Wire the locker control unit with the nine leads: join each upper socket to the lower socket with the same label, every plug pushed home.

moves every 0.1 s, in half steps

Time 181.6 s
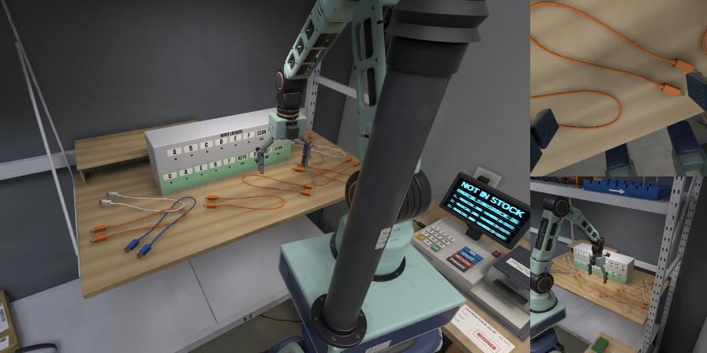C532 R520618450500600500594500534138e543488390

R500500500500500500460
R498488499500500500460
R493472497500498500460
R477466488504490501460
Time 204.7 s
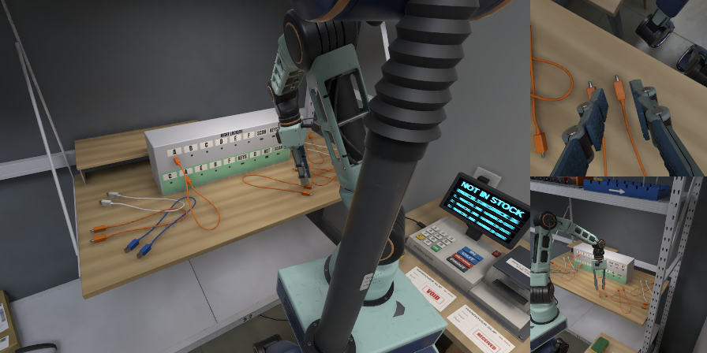C532 R538621447533594491474499403030e523511379

hold
hold
R502522501500502500500
R504544501500504500500
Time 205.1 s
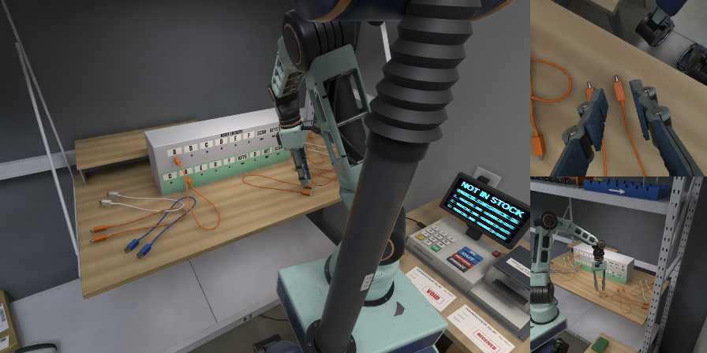C532 R538625447532594490473499404030e522511379

R503550503
R501546503500502500500
R500536500
R500526500
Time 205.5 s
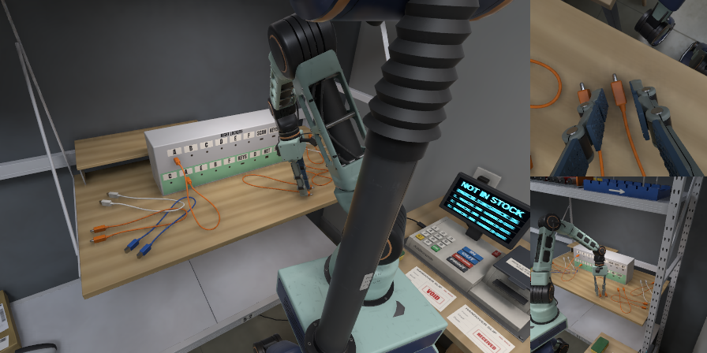C532 R538634448533594489472499404030e517515384

R501514498
R500508500
R500504500
hold
hold
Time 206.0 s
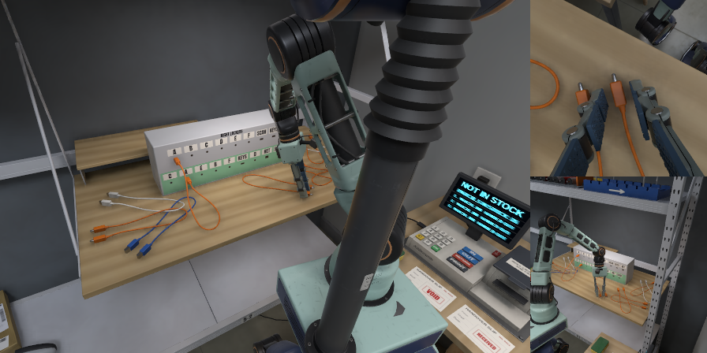C532 R539635448533594490472500404030e516516384

R500504500500500500490
R500504500500500500490
R500504500500500500490
R499504497498500499479
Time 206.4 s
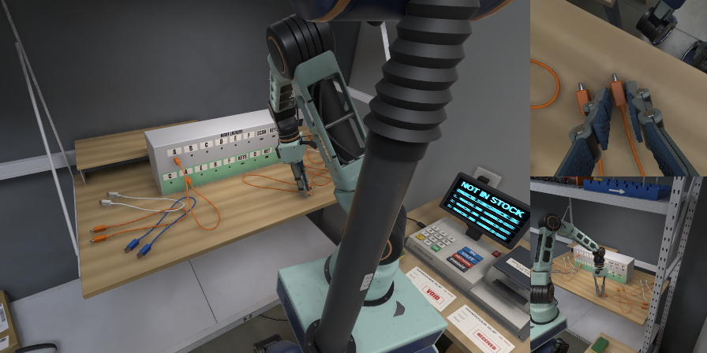C532 R539635448533594490472500404018e516516384

hold
hold
hold
hold
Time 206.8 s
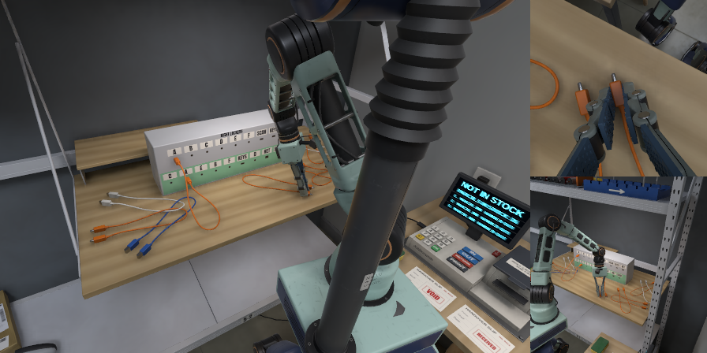C532 R539635448533594490472500404012e516516384

R498496499
R496484499e503496488
R487468499500494500500e506490479
R475458498500484500500
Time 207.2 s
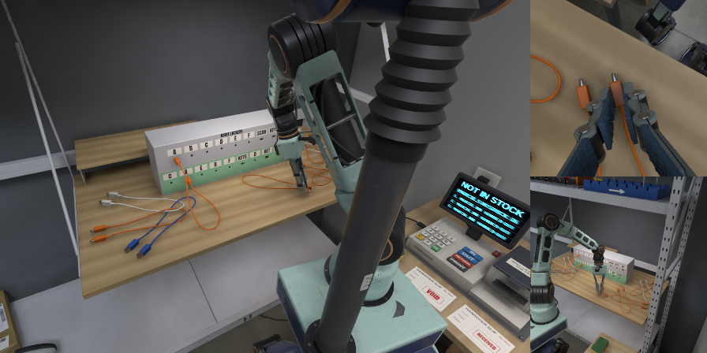C532 R537630447533594491475500403012e517515382

R465458497500472500500
R458466496498460499500
R457474495498450499500
R452480496498444499500
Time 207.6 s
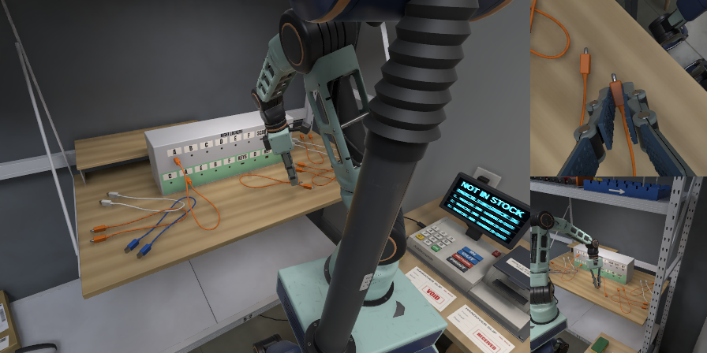C532 R528623447535594501507499400012e521511375

R452484496497442497500
R452486496495442496500
R450488495493442497500
R450490495493444497500
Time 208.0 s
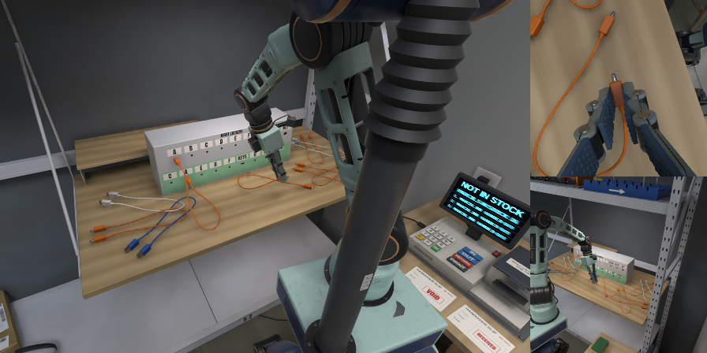C532 R518621446534593512544495410012e525508370

R448492494493444497500
R448494494490444498500
R448494494489444500500
R450496495491444501500
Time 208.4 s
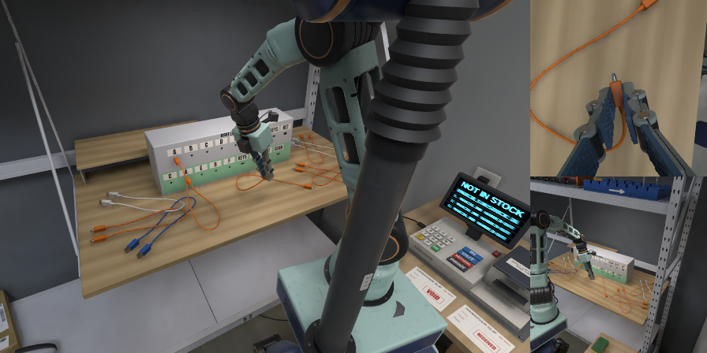C532 R505619445528594520580488442012e527507369

R448498496493442501500
R448502496492444503500
R448502494493444506500
R450504495496442509500
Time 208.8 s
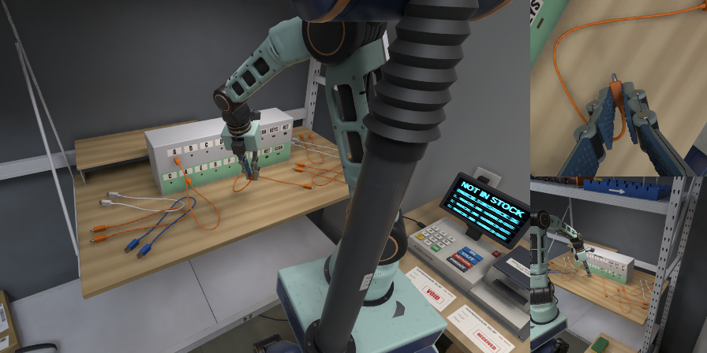C532 R494619444516596525598489481012e530506369

R452504496498442510500
R451506498500442511500
R451508500502444512500
R450510501504444512500
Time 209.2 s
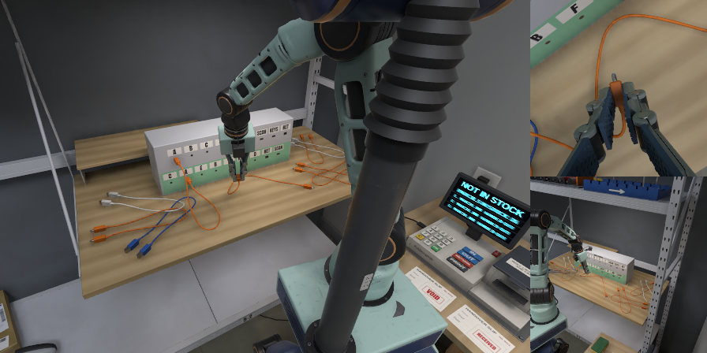C532 R483621444497596528597496525012e534505369

R449512508504448510500
R448516516504454510500
R455518521505466509500
R467518523502484505500
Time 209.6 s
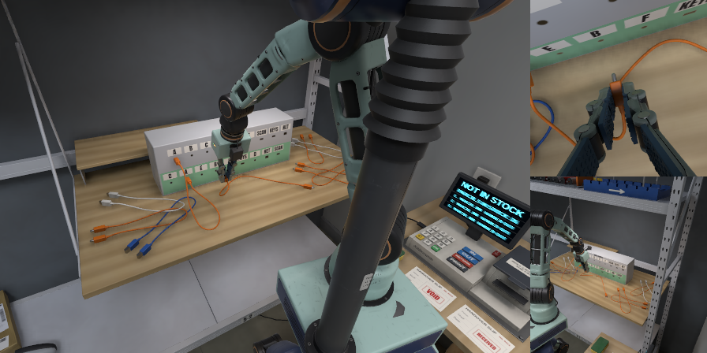C532 R473625448483594529586500551012e532506373

R480512518501496503500
hold
hold
R501500498
